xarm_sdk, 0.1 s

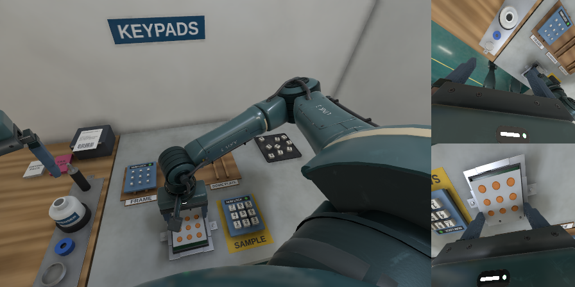R 343 -151 42, 0 0 -100, 44 90 0, 83. L 452 95 273, 0 0 -100, 0 -100 0, 110. Base. Head -39 42. Camera 95 -52 540, 58 -46 -67, -62 -78 0
right.set_servo_cartesian([343.3, -150.9, 42.4, 179.8, 0.2, 154.2])
right.set_gripper_position(644)
left.set_servo_cartesian([452.1, 94.5, 273.3, 180.0, 0.0, 0.0])
left.set_gripper_position(850)
base.move(0.0, 0.0, 0.0)
head.move(-38.6, 42.0)

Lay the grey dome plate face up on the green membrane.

right.set_servo_cartesian([340.3, -149.9, 37.3, 179.8, 0.2, 154.1])
right.set_gripper_position(629)
base.move(0.0, 0.1, 0.0)
